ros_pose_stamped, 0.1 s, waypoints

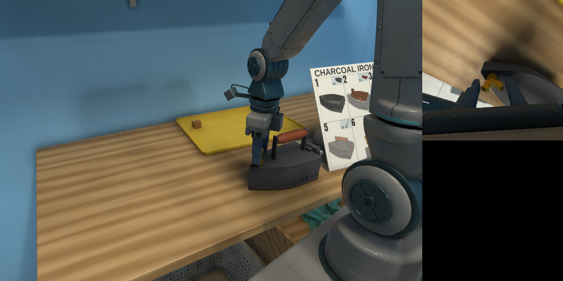R 371 -48 102, 0 0 -100, 44 -90 0, 46. Base. Camera -49 436 467, 70 -55 -46, -62 -79 0
pose: {position: {x: 0.3706, y: -0.0480, z: 0.1018}, orientation: {x: -0.975, y: -0.223, z: 0.000, w: 0.001}}
gripper: {position: 0.0455}
base: {forward: 0.0000, left: 0.0000, turn_left: 0.000}

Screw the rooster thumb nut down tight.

pose: {position: {x: 0.3710, y: -0.0482, z: 0.1017}, orientation: {x: -0.924, y: -0.382, z: 0.002, w: 0.000}}
